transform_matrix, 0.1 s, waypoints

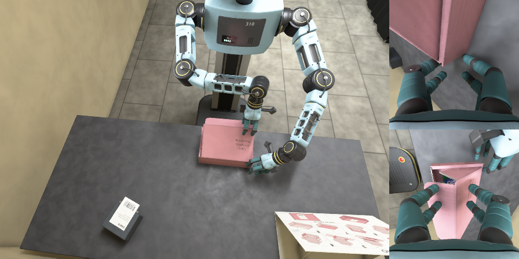R 473 84 935, 24 0 -97, 97 1 24, 52, tips 19 -34 131, 19 33 131, -19 33 131, -19 -33 131. L 618 134 801, 15 -57 -81, -20 78 -59, 30, tips 19 23 131, 19 -23 130, -19 -23 131, -19 23 131. Base. Camera 972 -67 1807, -46 -9 -88, -13 99 -3
right matrix: -0.005 0.972 0.237 0.473 1.000 0.006 -0.002 0.084 -0.003 0.237 -0.972 0.935; gripper: 0.052; thumb: 0.019 -0.034 0.131; index: 0.019 0.033 0.131; middle: -0.019 0.033 0.131; ring: -0.019 -0.033 0.131
left matrix: -0.969 -0.200 0.148 0.618 -0.249 0.784 -0.569 0.134 -0.002 -0.587 -0.809 0.801; gripper: 0.030; thumb: 0.019 0.023 0.131; index: 0.019 -0.023 0.130; middle: -0.019 -0.023 0.131; ring: -0.019 0.023 0.131
base: 0.000 0.000 0.000

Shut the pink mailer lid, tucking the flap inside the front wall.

right matrix: -0.009 0.922 0.387 0.474 1.000 0.008 0.004 0.084 0.000 0.387 -0.922 0.906; gripper: 0.050; thumb: 0.019 -0.033 0.131; index: 0.019 0.033 0.132; middle: -0.019 0.034 0.132
left matrix: -0.969 -0.199 0.149 0.618 -0.248 0.785 -0.568 0.134 -0.004 -0.587 -0.809 0.801; thumb: 0.019 0.024 0.131; index: 0.019 -0.022 0.131; middle: -0.019 -0.022 0.131
